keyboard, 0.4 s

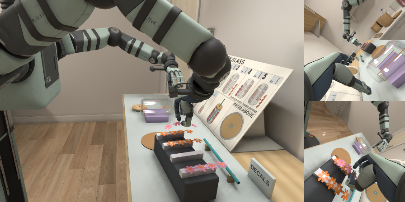R 90 239 513, -1 100 0, -25 -1 97, 9, tips 14 23 91, 15 54 92, 6 37 54, -9 36 48. L 97 229 837, 7 86 -50, -13 50 85, 81, tips 13 10 103, 18 -89 104, 3 -89 105, -11 -90 102. Base. Camera 356, 1 32 95, 100 -3 0

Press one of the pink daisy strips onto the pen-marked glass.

R> a21 w88 e2 x9
